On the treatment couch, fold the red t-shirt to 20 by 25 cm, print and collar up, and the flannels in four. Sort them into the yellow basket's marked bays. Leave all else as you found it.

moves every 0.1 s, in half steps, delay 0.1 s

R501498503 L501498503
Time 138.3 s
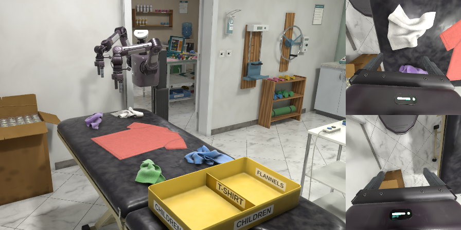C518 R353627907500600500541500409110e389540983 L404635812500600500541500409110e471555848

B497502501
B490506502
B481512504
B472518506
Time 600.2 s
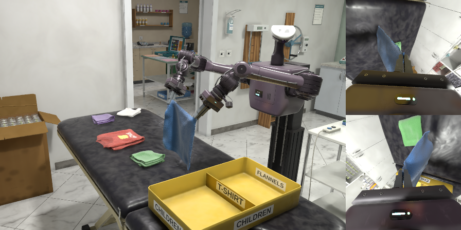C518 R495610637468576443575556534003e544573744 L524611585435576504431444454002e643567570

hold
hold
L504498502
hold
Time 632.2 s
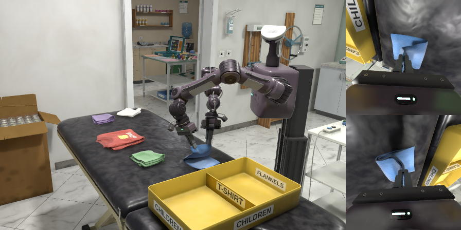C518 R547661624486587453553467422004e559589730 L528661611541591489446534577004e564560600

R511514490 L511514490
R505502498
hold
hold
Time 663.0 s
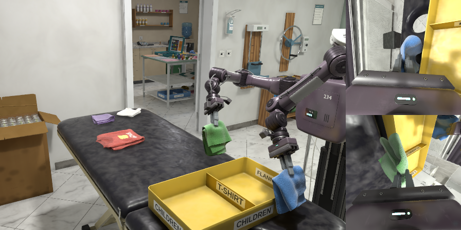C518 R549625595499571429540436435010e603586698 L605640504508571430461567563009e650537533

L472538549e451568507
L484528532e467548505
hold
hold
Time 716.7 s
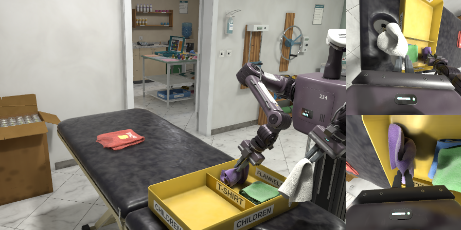C518 R570661558453586521547545424009e587564603 L610619488451585518454456577007e718571472

hold
hold
hold
hold
R506504496496500498500
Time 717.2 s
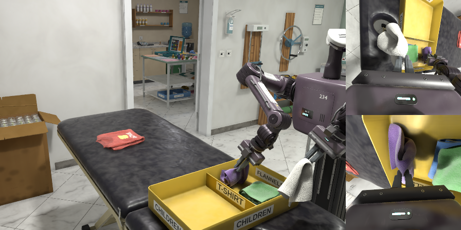C518 R570661558453586521547545424009e587563603 L610619488451585518454456577007e718571472

R509510489492498499500e490522502
R512518483490496498500e484534506
R512524481488496497500e483538508
R510526482486498496500e482540512
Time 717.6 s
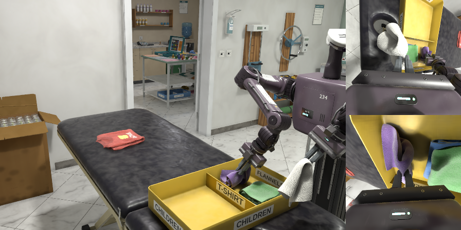C518 R572664555454588516549539422009e585567604 L610619488451585518454456577007e718571472

R509528484487500494500
R508530486490500493500
R507530490492500494500
R505524493493500497500
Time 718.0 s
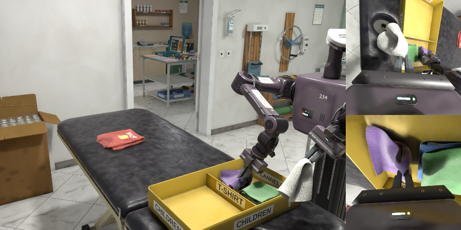C518 R573671551458590508550531419009e582574606 L610619488451585518454456577007e718571472

R503518497494500498500
hold
hold
hold
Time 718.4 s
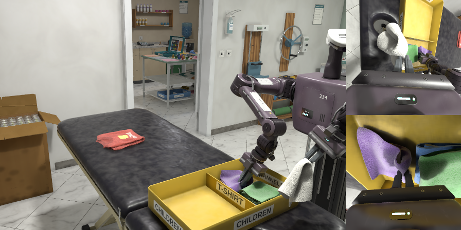C518 R574674550459591506550528418009e581577607 L610619488451585518454456577007e718571472

hold
R501500503
R501496503499498502500
R501492503501494503500e504490495
R503488503500492504500e507480494
R506486502499490508500e510474491
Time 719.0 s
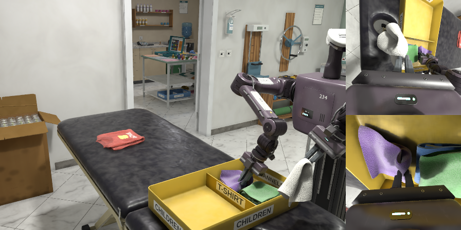C518 R574673550458590505552529420009e581575606 L610619488451585518454456577007e718571472

R506490501499486508500
R506492501499486506500
R504498502499488506500
R504504502497488507500
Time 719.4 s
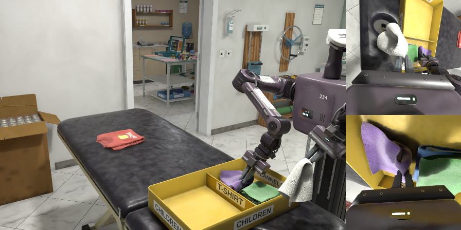C518 R575672550452588500558532425009e583571606 L610619488451585518454456577007e718571472

R506508501496490505500
R506510501497492503500
R504508502
hold
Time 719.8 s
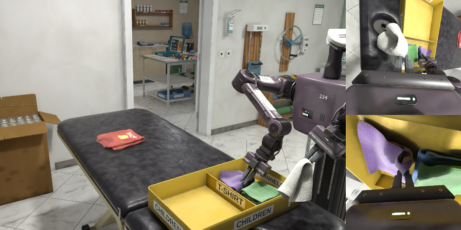C518 R576674549450586495562532428009e583572606 L610619488451585518454456577007e718571472

hold
hold
R499484506496500498500
R496466509493502495500
R494448513490502489500e484466552
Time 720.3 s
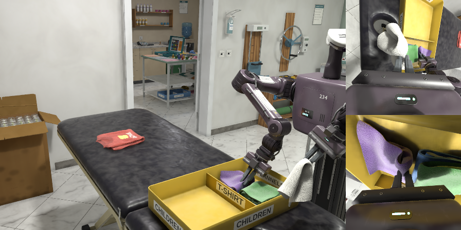C518 R576673549450586494562531428009e582571607 L610619488451585518454456577007e718571472

R493436517487502486500
R494428515484504487500
R494428513484504487500
R494428513482504486500
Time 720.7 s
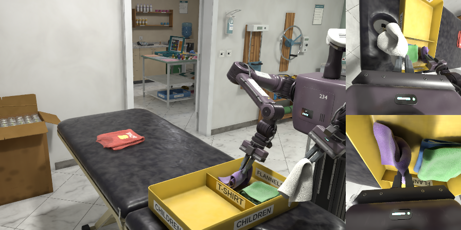C518 R574660552458590487562518424009e578564621 L610619488451585518454456577007e718571472

R495428511482504486500e495478576
R497430507480506485500e500482570
R501432503478506484500e502490566
R508432492477506483500
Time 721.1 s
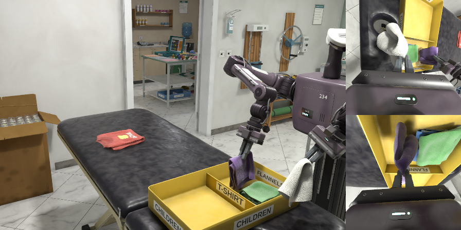C518 R573644554467591476560501420008e577559638 L610619488451585518454456577007e718571472

R513430480475508483500
R520438469474508480500
R525450463472508479500e492526523
R530470456471506481500e478566510
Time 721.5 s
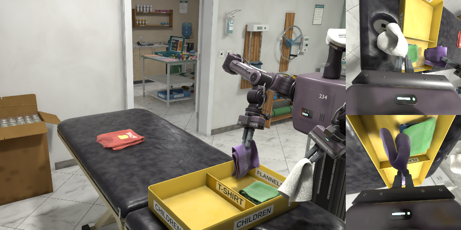C518 R576629549478589460555478419008e578559649 L610619488451585518454456577007e718571472

R529488452470506483500e472598494
R531498448474504484500e476604481
R531498448476504485500e484594476
R531498454481502489500e492568477
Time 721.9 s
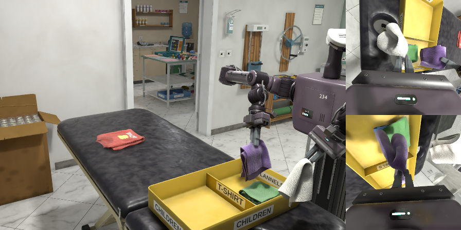C518 R582626538487582444547455424008e573576648 L610619488451585518454456577007e718571472

R526500465485502494500e496548479
R517498481491500496500
hold
hold
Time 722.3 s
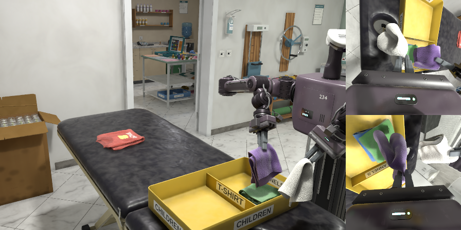C518 R587626530491576435542444429008e572587644 L610619488450585518454456577007e718572472

hold
hold
hold
hold
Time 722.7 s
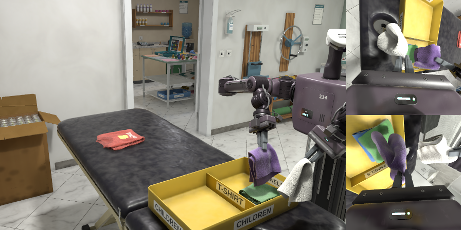C518 R587626530491576435543444429008e572587644 L610619488451585518454456577007e718572472

hold
hold
hold
hold
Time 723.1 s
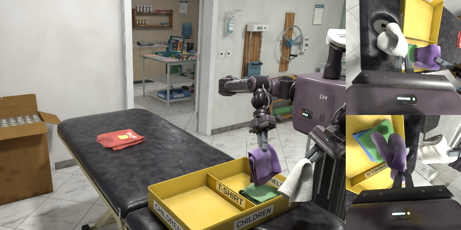C518 R587626530491576435543444429008e572587644 L610619488451585518454456577007e718572472

hold
hold
hold
hold
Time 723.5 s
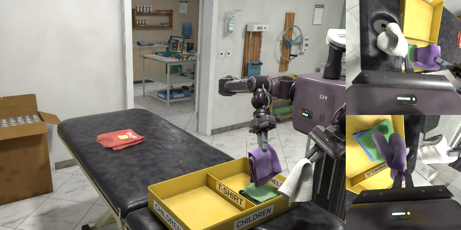C518 R587626530491576435543444429008e572587644 L610619488451585518454456577007e718572472

hold
hold
hold
hold
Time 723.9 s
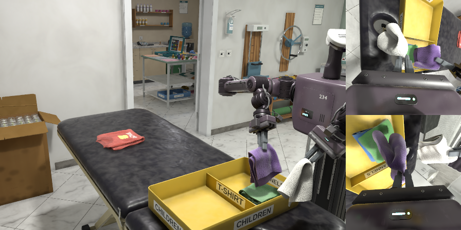C518 R587626530491576435543444429008e572587644 L610619488451585518454456577007e718572472

hold
hold
hold
hold
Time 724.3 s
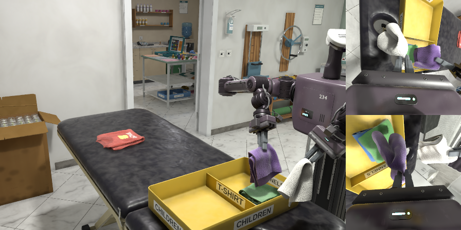C518 R587626530491576435543444429008e572587644 L610619488451585518454456577007e718572472

R502512501496502498500
R505528498494502498500
R505540498493500497500
R502544501493500497500
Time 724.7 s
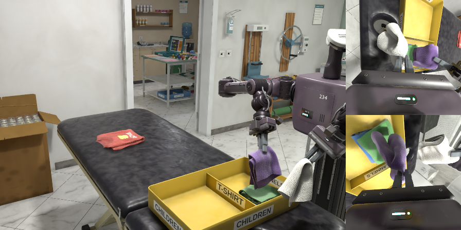C518 R587629530491575434542442430008e572589645 L610619488451585518454456577007e718572472

R499538508
R496528515
R485522530498500499500
R477518544
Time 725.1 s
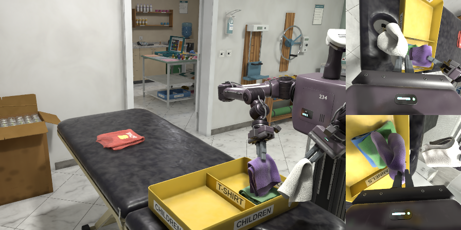C518 R587637531492573432541440431008e572596649 L610619488451585518454456577007e718572472

R473518552
R474518550e513500556
R476522546502500501500
R476524542506500502500
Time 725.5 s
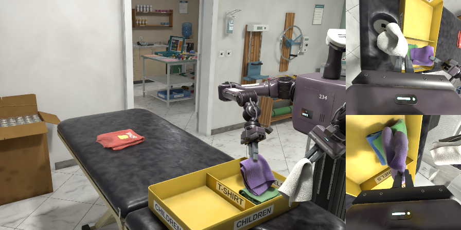C518 R581642540493572431541439432008e575597662 L610619488451585518454456577007e718572472

R478526541509500504500
R478528541510500507500
R478530541512500507500
R480532541514500508500
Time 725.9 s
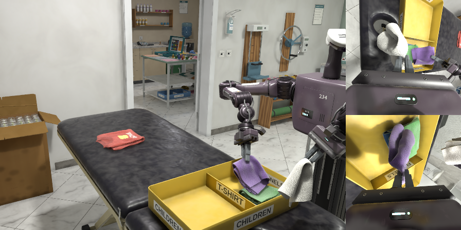C518 R576648549490576436543445428008e577597668 L610619488451585518454456577007e718572472

R478534541519500512500
R479538539524500515500
R481540535526500516500
R482540531528500516500
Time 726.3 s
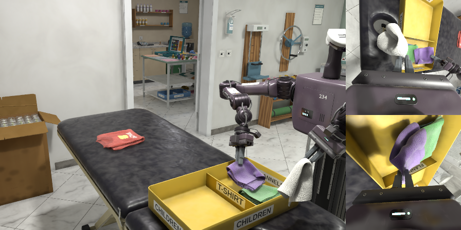C518 R571656558484583447547459422008e577597669 L610619488451585518454456577007e718572472

R486542529528500516500e485498463
R487542525526500516500e486498461
R491540522522500514500e490498458
R492536518520502513500e490504457
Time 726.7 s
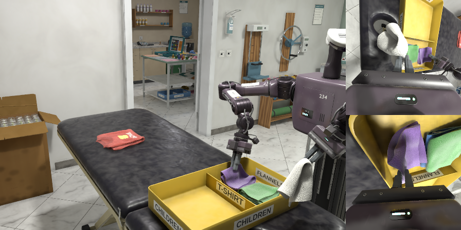C518 R567666564474590464551481416008e575597661 L610619488451585518454456577007e718571472

R496528514518502510500
R499520508514500508500
R499512506
hold
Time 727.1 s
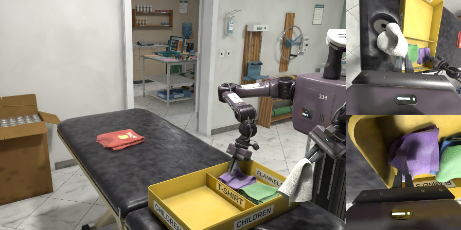C518 R566672566466591476551497414007e573598654 L610619488451585518454456577007e718572472

R501498503
hold
hold
hold
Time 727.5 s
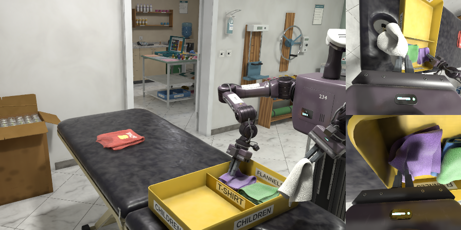C518 R566673566466591477551498414007e573598653 L610619488451585518454456577007e718572472

R502500501502500501500
R500502500
hold
hold
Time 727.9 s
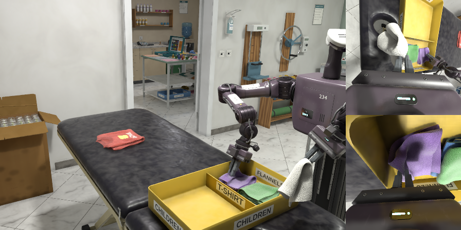C518 R565673566465591478551498414007e573598653 L610619488451585518454456577007e718572472

hold
hold
R501498503500500500518
hold
R501500503
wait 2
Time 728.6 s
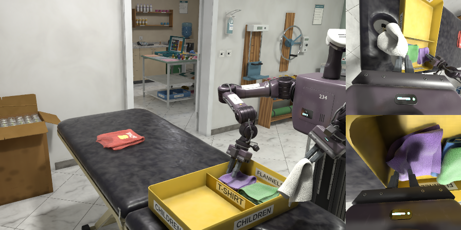C518 R565673566466591478551498414025e573598653 L610619488451585518454456577007e718572472

R501498503
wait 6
R500498504
hold
hold
hold
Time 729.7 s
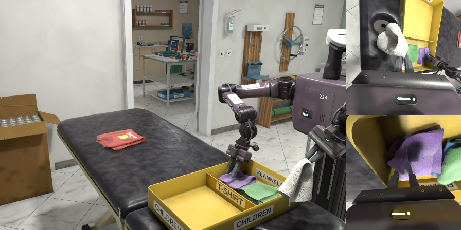C518 R565673566466591478551498414025e573598653 L610619488451585518454456577007e718572472

hold
R506480502
R507460505e496472500
R506442507e494444498
R507430509e497428501 Le496496500
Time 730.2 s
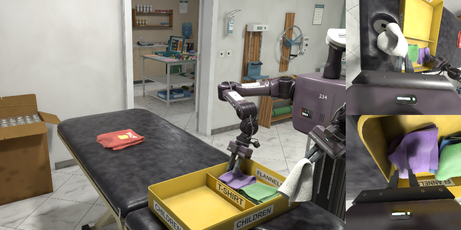C518 R566667567466591478551498414025e573595653 L610619488451585518454456577007e718571472

R504426515e501426507
R499428522498500499500e508430521 Le492500499
R490436528495500496500e513454545
R482442536490500493500e520482570
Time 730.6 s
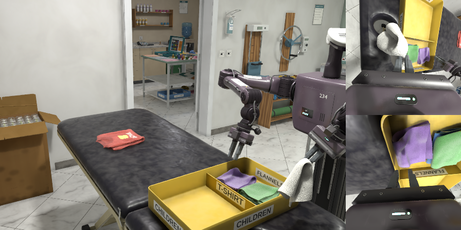C518 R566652570466591477551497414025e573579656 L610620488451585518454456577007e718571471

R472446545482500490500
R466454553476500485500
R465460557474500484500
R464466559476500485500
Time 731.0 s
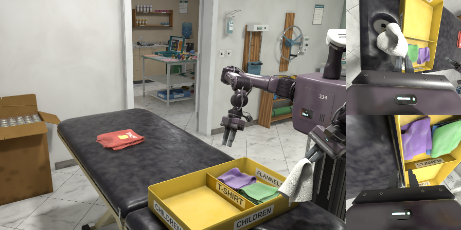C518 R560641580474589463550480416025e580578676 L610619488451585518454456577007e718572471

R465472557478500486500
R467478556479500489500
R468482558482500490500
R468484560482500490500
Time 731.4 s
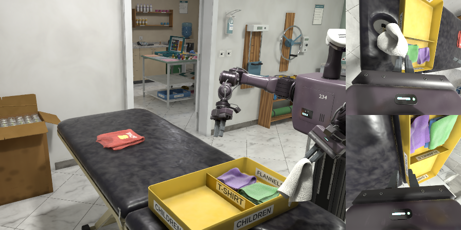C518 R552635592483584449547462421025e593583694 L610619488451585518454456577007e718572471

R469486556484500491500
R473492554486500492500
R477494543490500493500
R484496532493500495500
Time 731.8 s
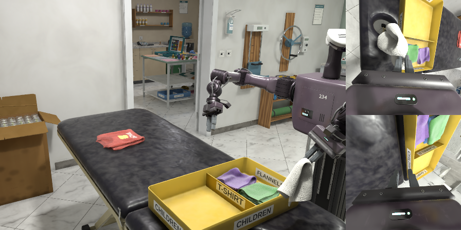C518 R545633605488579439544450426025e602586702 L610619488451585518454456577007e718572471

R493498517
hold
R503498499500500500500
hold
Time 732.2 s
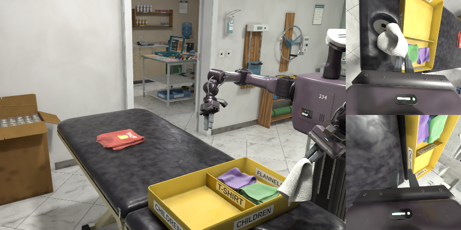C518 R543633608489578438544447427025e604586703 L610619488451585518454456577007e718572471

R502498501 L502498501500498500500
L500496504503492497500
L496496509506486496500
L492494514511478494500
L490494518515472491500
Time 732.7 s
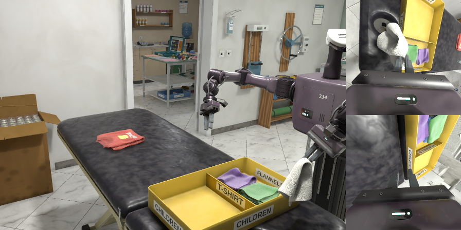C518 R543632607490578438543447427025e604586703 L609619489451585518449455573007e717571471

L489494519515470491500
L488494519514470493500
L488494519514470493500e475478502
L489492519515470491500
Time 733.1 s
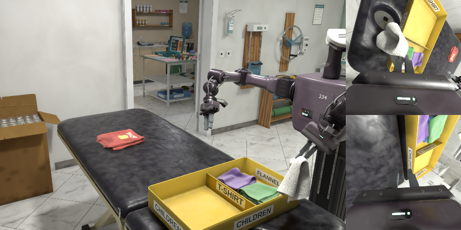C518 R543632608490578438543447427025e604586703 L606618493453587516432452555007e712568471

L489492519515468491500
L489494519514468493500
L490496518514470493500
L488496517514470493500
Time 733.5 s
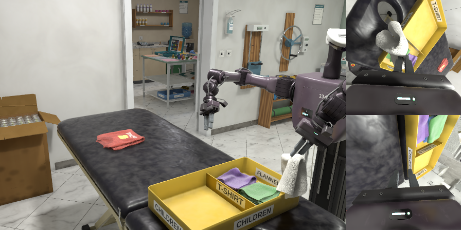C518 R543632608490578438543447427025e604586703 L603617497455588515418452532006e707564472

L488494517513468495500
L489494519513468495500
L489494519514468493500
L488494517514468493500
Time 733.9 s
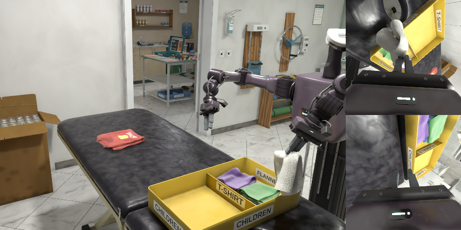C518 R543632608490578438543447427025e604586703 L600616501456589513411455507006e702562472

L488494517513468495500e475484507
L488496517513468495500
L489496519513468495500
L489496519513468495500
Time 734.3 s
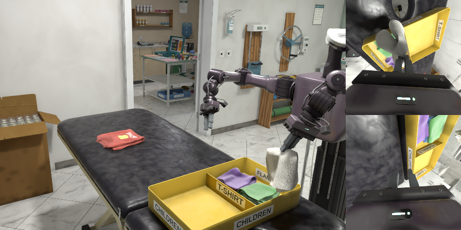C518 R543632608490578438543447427025e604586703 L597615505457590512411460480006e697559473

L490496518511468494500
L490498518511468494500
L488498517512468497500
L488498517512468497500
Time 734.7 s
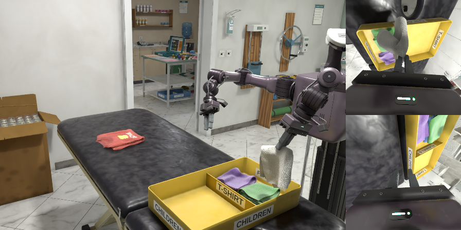C518 R543632608490578438543447427025e604586703 L594615509459591510417467455006e691558475

L490498518512468497500
L490498518512468497500e476490511
L490500518512468497500e473488512
L490498518512468497500
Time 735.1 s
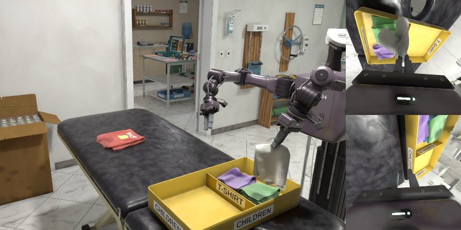C518 R543633608490578438543447427025e604586703 L591615513459591508430474434006e686556476

L488498517512468497500
L488500517511468496500
L490500518511466496500
L490498518512466498500
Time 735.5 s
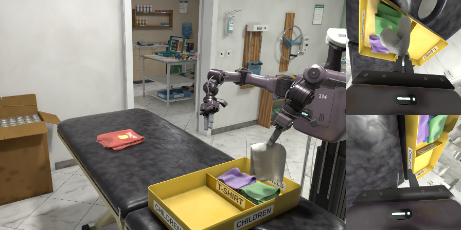C518 R543632608490578438543447427025e604586703 L587615517460592506448483417006e681555478

L490498518512468498500
L490498518512468498500e479484517
L488498517512468498500e482476523
L488498517512468498500e479484519
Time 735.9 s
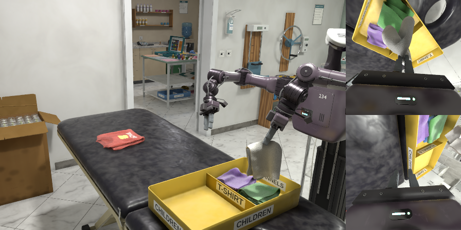C518 R543633608490578438543447427025e604586703 L584615521461592504470491405005e676553481

L491498516512466498500
L491498516512466498500
L490500518512468498500
L490500518512468498500
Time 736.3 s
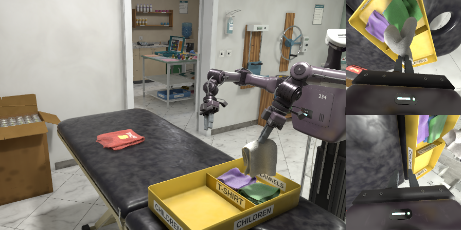C518 R543632608490578438543447427025e604586703 L581614525461592502495500400005e671551484

L491498516511470500500
L492498514509472499500
L493498510506478501500
L497498507504484500500
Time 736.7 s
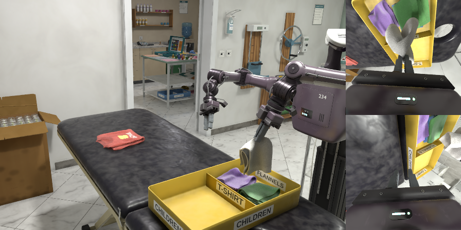C518 R543633608490578438543447427025e604586703 L579615529462592500518508402005e666551487

L500498504
hold
hold
hold
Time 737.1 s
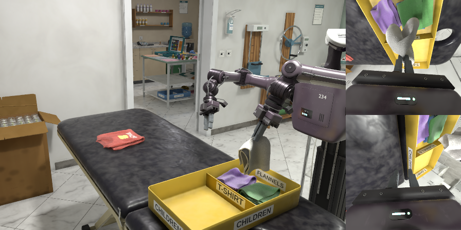C518 R543633608490578438543447427025e604586703 L578614530462593499525510404005e664551488

hold
L503500497
L504500495
hold
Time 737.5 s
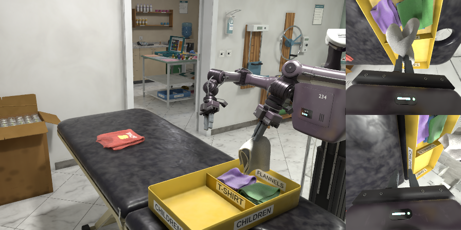C518 R543632608490578438543447427025e604586703 L578615530462593499525510404005e665551488

L505498498
L504498500500498500500
hold
L503498499
